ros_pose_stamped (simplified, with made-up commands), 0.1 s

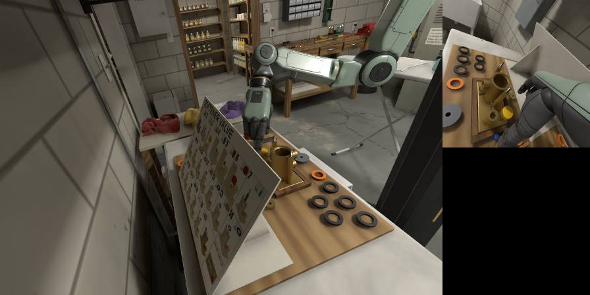R 523 186 122, -1 0 -100, 19 98 0, 77, tips 20 -9 148, 20 121 150, 8 52 90, -13 48 80. Base. Camera 499 752 476, 24 -80 -55, -97 -20 -13
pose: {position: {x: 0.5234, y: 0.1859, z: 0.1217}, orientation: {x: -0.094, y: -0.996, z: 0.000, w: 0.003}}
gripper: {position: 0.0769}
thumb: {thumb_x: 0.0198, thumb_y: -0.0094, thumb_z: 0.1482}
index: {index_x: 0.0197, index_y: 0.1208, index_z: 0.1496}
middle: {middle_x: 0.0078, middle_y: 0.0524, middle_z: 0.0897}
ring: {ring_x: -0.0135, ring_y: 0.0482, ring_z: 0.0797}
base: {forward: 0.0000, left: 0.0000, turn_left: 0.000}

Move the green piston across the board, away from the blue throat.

pose: {position: {x: 0.5279, y: 0.1741, z: 0.1282}, orientation: {x: -0.132, y: -0.991, z: -0.005, w: 0.001}}
gripper: {position: 0.0624}
thumb: {thumb_x: 0.0197, thumb_y: 0.0021, thumb_z: 0.1487}
index: {index_x: 0.0197, index_y: 0.1108, index_z: 0.1499}
middle: {middle_x: 0.0082, middle_y: 0.0527, middle_z: 0.0898}
ring: {ring_x: -0.0135, ring_y: 0.0484, ring_z: 0.0796}
